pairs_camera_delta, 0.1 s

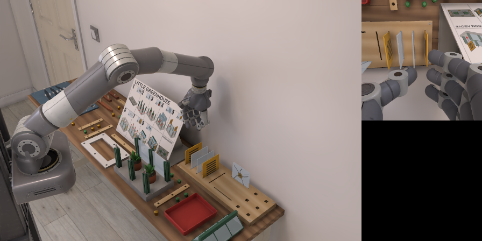R 67 14 1657, -3 78 63, -58 -52 62, 13, tips 0 -19 176, 30 17 178, 0 17 178, -30 17 178. Camera 2026, -2 -82 -57

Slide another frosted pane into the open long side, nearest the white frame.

position x=+12 y=+37 z=+25 rotation rx=-0.1 ry=-2.9 rz=-2.0 grip=+1 thumb thumb_x=+0 thumb_y=+0 thumb_z=+0 index index_x=+0 index_y=+0 index_z=+0 middle middle_x=+0 middle_y=+1 middle_z=+0 ring ring_x=+0 ring_y=+1 ring_z=+0
